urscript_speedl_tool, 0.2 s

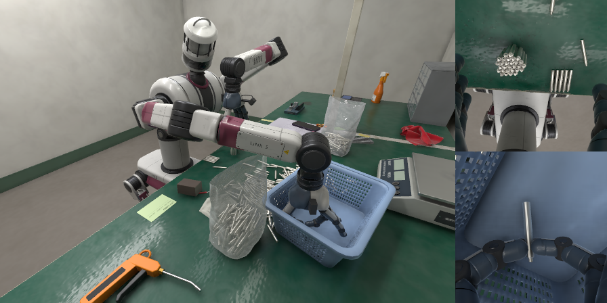R 199 464 405, 7 100 -1, 99 -7 -12, 2, tips 0 -12 129, 23 93 137, 0 8 131, -23 91 138. L 16 341 832, 0 100 0, -56 0 -83, 126, tips 0 76 145, 23 -74 147, 0 -74 147, -23 -74 147. Camera 492, -1 49 87, 100 3 0

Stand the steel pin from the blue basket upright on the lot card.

speedl(in_tool([0.000, 0.002, -0.030, 0.00, 0.00, 0.00]), a=5) # right
rq_move(255) # right
set_thumb([0.000, 0.000, 0.000]) # right
set_index([0.000, 0.000, 0.000]) # right
set_middle([0.000, 0.000, 0.000]) # right
set_ring([0.000, 0.000, 0.000]) # right
speedl(in_tool([0.000, 0.000, 0.000, 0.00, 0.00, 0.00]), a=5) # left
rq_move(0) # left
set_thumb([0.000, 0.000, 0.000]) # left
set_index([0.000, 0.000, 0.000]) # left
set_middle([0.000, 0.000, 0.000]) # left
set_ring([0.000, 0.000, 0.000]) # left
